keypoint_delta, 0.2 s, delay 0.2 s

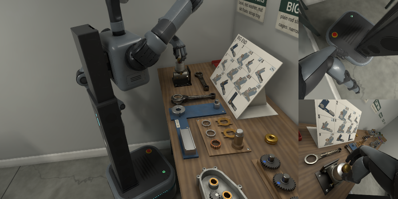R 127 478 1163, 1 100 0, 50 -1 -87, 37, tips 17 20 123, 26 73 124, 6 73 124, -13 40 66. L -389 1032 1172, -64 66 -40, -74 -67 8, 96, tips 17 13 122, 29 -106 123, 6 -107 125, -18 -107 121. Base. Camera 1501, -6 54 84, 99 12 0

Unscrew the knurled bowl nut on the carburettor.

R501501499552499508450500492t500500500i500501500m500500500r500500500 L500500500 B500500500
